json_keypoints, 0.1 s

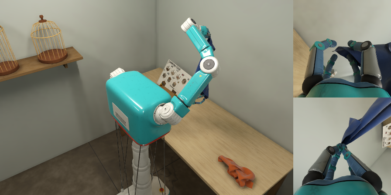R 529 -39 827, 87 3 -49, -12 98 -16, 0, tips 0 -6 125, 3 0 126, 0 7 124, -7 0 125. L 589 -21 321, 91 -38 18, 15 69 71, 40, tips 0 27 124, 26 0 123, 0 -27 123, -27 0 123. Base. Camera -576 -939 1353, 46 67 -59, 81 -58 -2
{"right": {"points": [424.6, -42.4, 886.4, 530.3, -48.5, 828.9, 527.8, -28.9, 825.8], "thumb": [0.0, -5.7, 125.5], "index": [2.9, 0.0, 126.4], "middle": [0.0, 7.2, 123.6], "ring": [-7.3, 0.0, 124.8]}, "left": {"points": [479.9, 24.0, 299.6, 593.5, -0.5, 342.3, 584.7, -41.9, 299.3], "thumb": [0.0, 26.9, 123.6], "index": [26.4, 0.0, 123.1], "middle": [0.0, -26.8, 123.4], "ring": [-26.7, 0.0, 123.1]}, "base": [0.0, 0.0, 0.000]}

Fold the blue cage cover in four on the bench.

{"right": {"points": [424.5, -42.3, 886.4, 530.2, -48.4, 829.0, 527.7, -28.8, 825.8], "thumb": [0.0, 22.4, 104.9], "index": [-36.2, 0.0, 95.5], "middle": [0.0, -24.9, 96.7], "ring": [27.0, 0.0, 95.6]}, "left": {"points": [479.9, 23.8, 299.5, 593.3, -1.0, 341.9, 584.7, -41.7, 299.6], "thumb": [0.0, 25.0, 123.6], "index": [26.2, 0.0, 123.7], "middle": [0.0, -25.5, 123.5], "ring": [-25.9, 0.0, 123.1]}}
